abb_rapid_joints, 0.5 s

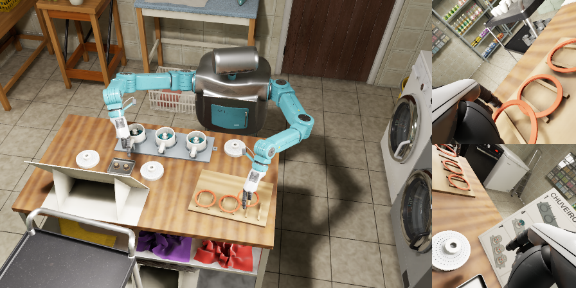R joints 134 62 -87 76 102 -79 -10, 637 -398 152, 0 0 -100, 90 44 0, 71, tips 15 -12 123, 15 104 124, 6 44 74. L joints 118 25 -83 65 75 -68 28, 757 149 60, 0 0 -100, -97 25 -1, 59, tips 15 3 125, 15 -98 126, 6 -44 64. Torso joints 86. Base. Camera 1784 138 1418, -69 -9 -72, -15 99 2
T_ROB_R: MoveAbsJ [134.2,62.5,-86.7,76.1,101.8,-79.0,-10.0], vmax, fine, tool0;
T_ROB_R: g_MoveTo 70.7;
T_ROB_R: Set_thumb [14.9,-12.2,122.7];
T_ROB_R: Set_index [15.0,103.6,124.4];
T_ROB_R: Set_middle [6.2,43.5,74.3];
T_ROB_L: MoveAbsJ [118.2,25.5,-82.9,65.2,75.0,-68.1,27.6], vmax, fine, tool0;
T_ROB_L: g_MoveTo 59.0;
T_ROB_L: Set_thumb [15.3,3.4,124.6];
T_ROB_L: Set_index [15.0,-97.6,125.9];
T_ROB_L: Set_middle [6.0,-43.6,63.7];
Set_torso [86.1];
Set_base [0.0,0.0,0.0];

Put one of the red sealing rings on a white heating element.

T_ROB_R: MoveAbsJ [134.2,62.5,-86.6,76.1,101.8,-79.1,-10.0], vmax, fine, tool0;
T_ROB_R: g_MoveTo 70.8;
T_ROB_R: Set_thumb [15.0,-11.6,123.0];
T_ROB_R: Set_index [15.0,105.1,124.0];
T_ROB_R: Set_middle [6.0,43.4,73.7];
T_ROB_L: MoveAbsJ [120.1,27.9,-82.2,86.9,79.8,-69.3,29.4], vmax, fine, tool0;
T_ROB_L: g_MoveTo 44.5;
T_ROB_L: Set_thumb [16.0,-9.3,126.3];
T_ROB_L: Set_index [15.2,-84.4,127.8];
T_ROB_L: Set_middle [6.0,-44.1,63.2];
Set_base [0.0,0.1,0.0];
